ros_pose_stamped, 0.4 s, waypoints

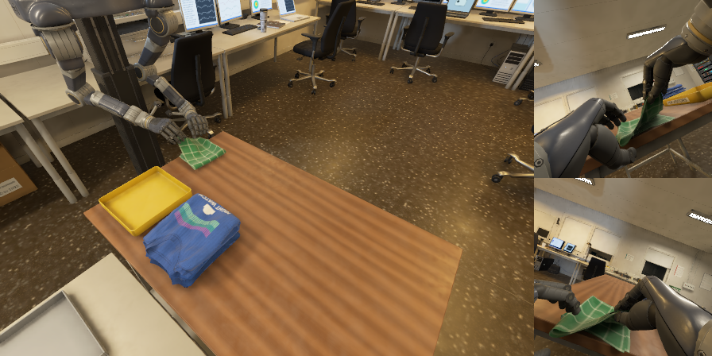R 412 -26 874, 65 34 -68, 74 -5 67, 0, tips 15 39 126, 22 50 126, 4 50 126, -12 45 121, -28 49 109. L 383 64 824, 71 -44 -55, -60 4 -80, 49, tips 15 -15 124, 21 -79 125, 4 -79 125, -13 -80 122, -28 -81 109. Base. Camera 1293 -529 1514, -46 57 -68, 77 64 1
right_pose: {position: {x: 0.4122, y: -0.0257, z: 0.8738}, orientation: {x: 0.620, y: 0.675, z: 0.377, w: 0.133}}
right_gripper: {position: 0.0000}
right_thumb: {thumb_x: 0.0149, thumb_y: 0.0386, thumb_z: 0.1258}
right_index: {index_x: 0.0221, index_y: 0.0504, index_z: 0.1256}
right_middle: {middle_x: 0.0041, middle_y: 0.0504, middle_z: 0.1262}
right_ring: {ring_x: -0.0123, ring_y: 0.0449, ring_z: 0.1211}
right_little: {little_x: -0.0278, little_y: 0.0492, little_z: 0.1087}
left_pose: {position: {x: 0.3830, y: 0.0645, z: 0.8243}, orientation: {x: -0.533, y: 0.701, z: -0.443, w: 0.167}}
left_gripper: {position: 0.0489}
left_thumb: {thumb_x: 0.0150, thumb_y: -0.0152, thumb_z: 0.1243}
left_index: {index_x: 0.0209, index_y: -0.0792, index_z: 0.1253}
left_middle: {middle_x: 0.0039, middle_y: -0.0790, middle_z: 0.1253}
left_ring: {ring_x: -0.0128, ring_y: -0.0795, ring_z: 0.1219}
left_little: {little_x: -0.0279, little_y: -0.0812, little_z: 0.1094}
base: {forward: 0.0000, left: 0.0000, turn_left: 0.000}

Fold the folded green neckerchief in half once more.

right_pose: {position: {x: 0.4121, y: -0.0257, z: 0.8737}, orientation: {x: 0.619, y: 0.674, z: 0.380, w: 0.135}}
right_thumb: {thumb_x: 0.0172, thumb_y: 0.0623, thumb_z: 0.1169}
right_index: {index_x: 0.0202, index_y: 0.0398, index_z: 0.1211}
right_middle: {middle_x: 0.0047, middle_y: 0.0441, middle_z: 0.1233}
right_ring: {ring_x: -0.0122, ring_y: 0.0447, ring_z: 0.1210}
left_pose: {position: {x: 0.3897, y: 0.0577, z: 0.8149}, orientation: {x: -0.519, y: 0.695, z: -0.460, w: 0.189}}
left_gripper: {position: 0.0490}
left_thumb: {thumb_x: 0.0149, thumb_y: -0.0148, thumb_z: 0.1243}
left_index: {index_x: 0.0209, index_y: -0.0782, index_z: 0.1253}
left_middle: {middle_x: 0.0039, middle_y: -0.0797, middle_z: 0.1252}
left_ring: {ring_x: -0.0128, ring_y: -0.0794, ring_z: 0.1219}
left_little: {little_x: -0.0278, little_y: -0.0821, little_z: 0.1094}
base: {forward: -0.0001, left: 0.0000, turn_left: 0.000}
